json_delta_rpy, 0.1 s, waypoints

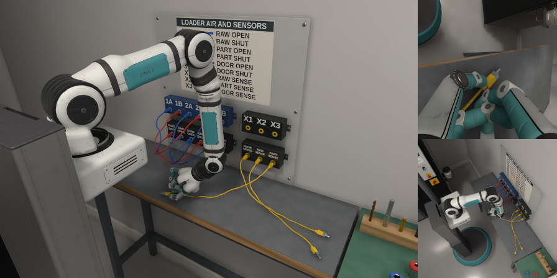R 409 54 897, -21 70 -68, 84 49 24, 21, tips 0 -15 146, -14 4 120, 15 22 108, -8 12 147, 20 7 92. Base. Camera -322 -642 1646, 73 51 -46, 56 -83 -4

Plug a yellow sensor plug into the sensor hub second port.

{"arm": {"position": {"x": -0.9, "y": 1.6, "z": -1.0}, "rotation": {"roll": -0.1, "pitch": -0.8, "yaw": -0.5}, "grip": 0.14, "thumb": {"thumb_x": 0.0, "thumb_y": 0.2, "thumb_z": -0.1}, "index": {"index_x": -0.3, "index_y": 0.5, "index_z": -1.9}, "middle": {"middle_x": 0.0, "middle_y": 0.0, "middle_z": -0.1}, "ring": {"ring_x": 0.0, "ring_y": -0.2, "ring_z": 0.0}, "little": {"little_x": 0.1, "little_y": 0.1, "little_z": 1.6}}, "base": {"forward": 0.1, "left": 0.0, "turn_left": 0.0}}
